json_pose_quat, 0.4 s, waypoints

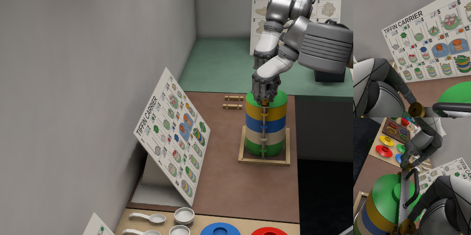R 557 -78 242, 0 0 -100, 39 92 0, 11, tips 15 31 134, 17 69 135, 7 47 78, -11 43 69. L 561 88 243, 0 0 -100, -84 -55 0, 12, tips 15 -30 134, 16 -69 135, 7 -47 78, -11 -43 69. Base. Camera 539 1319 950, 21 -82 -53, -98 -20 -7
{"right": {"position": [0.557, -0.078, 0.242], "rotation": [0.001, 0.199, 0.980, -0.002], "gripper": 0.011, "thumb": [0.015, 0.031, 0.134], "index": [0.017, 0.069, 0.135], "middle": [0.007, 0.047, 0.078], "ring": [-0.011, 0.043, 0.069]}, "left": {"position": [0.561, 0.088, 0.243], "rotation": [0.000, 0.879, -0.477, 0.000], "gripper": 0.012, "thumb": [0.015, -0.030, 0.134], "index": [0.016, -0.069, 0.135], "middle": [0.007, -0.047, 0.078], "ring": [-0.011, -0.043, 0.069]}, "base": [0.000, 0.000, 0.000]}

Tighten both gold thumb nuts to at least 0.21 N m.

{"right": {"position": [0.556, -0.078, 0.241], "rotation": [0.000, 0.376, 0.927, 0.000], "gripper": 0.000, "thumb": [0.018, 0.057, 0.125], "index": [0.020, 0.045, 0.126], "middle": [0.007, 0.047, 0.073], "ring": [-0.011, 0.043, 0.066]}, "left": {"position": [0.561, 0.088, 0.241], "rotation": [-0.001, 0.788, -0.616, 0.001], "gripper": 0.000, "thumb": [0.018, -0.057, 0.125], "index": [0.021, -0.045, 0.126], "middle": [0.007, -0.047, 0.073], "ring": [-0.011, -0.043, 0.065]}}
